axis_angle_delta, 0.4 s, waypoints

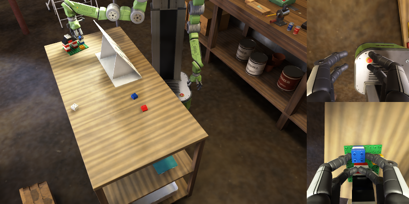R 76 -710 864, -1 1 -100, 78 62 0, 29, tips 19 -21 147, 18 24 146, -18 7 142, -18 -7 142. L 249 206 443, 0 0 -100, 0 -100 0, 49, tips 18 33 146, 18 -33 146, -18 -33 146, -18 33 146. Base. Camera 1724 -184 1865, -68 2 -73, 4 100 -2

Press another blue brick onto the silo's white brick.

right position: 0.2 0.0 2.9; rotation: 0.05 -0.03 1.00 1.0; gripper: 4.8; thumb: 0.0 -0.9 0.0; index: 0.0 1.0 0.0; middle: 0.0 2.0 0.4; ring: 0.0 -1.9 0.4
left gripper: 5.0; thumb: 0.0 0.0 0.0; index: 0.0 -0.1 0.0; middle: 0.0 -0.1 0.0; ring: 0.0 0.1 0.0
